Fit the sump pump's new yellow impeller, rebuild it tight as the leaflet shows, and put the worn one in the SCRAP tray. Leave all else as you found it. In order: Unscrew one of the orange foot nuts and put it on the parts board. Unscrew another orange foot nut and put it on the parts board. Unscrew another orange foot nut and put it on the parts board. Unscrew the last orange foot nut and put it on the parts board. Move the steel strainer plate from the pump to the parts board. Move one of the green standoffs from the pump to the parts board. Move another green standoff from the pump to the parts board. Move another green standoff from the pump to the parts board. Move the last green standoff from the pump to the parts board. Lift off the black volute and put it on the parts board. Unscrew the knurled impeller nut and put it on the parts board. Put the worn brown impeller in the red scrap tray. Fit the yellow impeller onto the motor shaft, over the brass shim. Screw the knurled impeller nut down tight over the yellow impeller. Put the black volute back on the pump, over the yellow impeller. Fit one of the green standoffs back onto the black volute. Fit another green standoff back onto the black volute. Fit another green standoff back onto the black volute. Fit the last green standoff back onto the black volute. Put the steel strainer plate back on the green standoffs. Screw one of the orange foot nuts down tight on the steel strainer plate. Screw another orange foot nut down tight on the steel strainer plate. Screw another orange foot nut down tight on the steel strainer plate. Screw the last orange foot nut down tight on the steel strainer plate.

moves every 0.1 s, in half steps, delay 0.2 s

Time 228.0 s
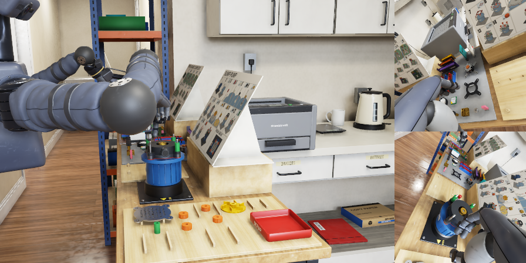C512 R468557524500600500514500599027t515526624i523568626m506568625r490540566l479539560e478522418 L423553627500600500415500448096t515512623i521394624m504394625r487393622l472396602e333538638

R477504622500514500500
R480512607503512500500
R484518586503510500500
R491522550500508500500
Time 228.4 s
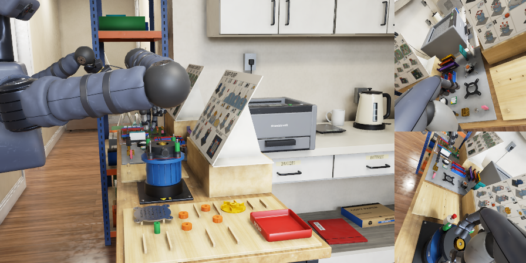C512 R463558549500600500524500597027t515526624i523568626m506568625r490540566l479539560e488517448 L423553627500600500415500448096t515512623i521394624m504394625r487393622l472396602e333538638

R499524520e503502521
R502532501
R503540497
R501540498
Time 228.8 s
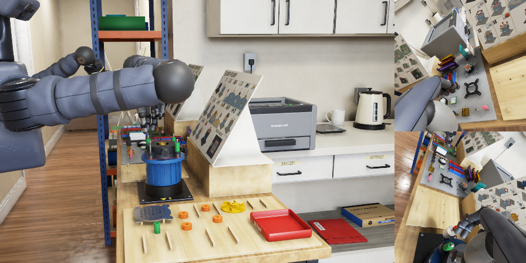C512 R463564554500600499526500596027t515526624i523568626m506568625r490540566l479539560e489518456 L423553627500600500415500448096t515512623i521394624m504394625r487393622l472396602e333538638

R500532500
R500518500
hold
hold
